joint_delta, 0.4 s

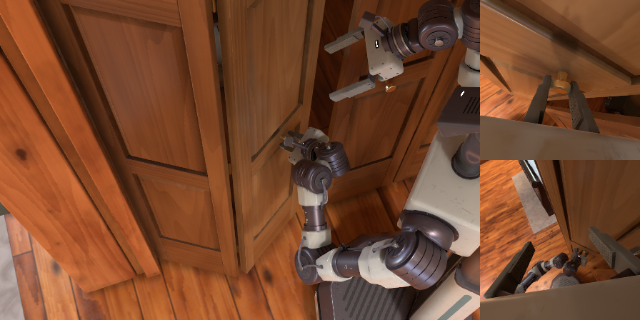R joints 164 27 -84 113 -74 29 -12, 373 -16 1437, 68 36 -64, 47 -88 1, 104. L joints 30 4 -46 117 -66 -87 -65, 493 -84 906, 70 -30 -65, -16 -95 26, 31. Torso joints 731. Camera 184 725 2611, 21 -37 -90, -89 -45 -3

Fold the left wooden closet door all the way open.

R500501499500500500499500 L508540525494552444530469
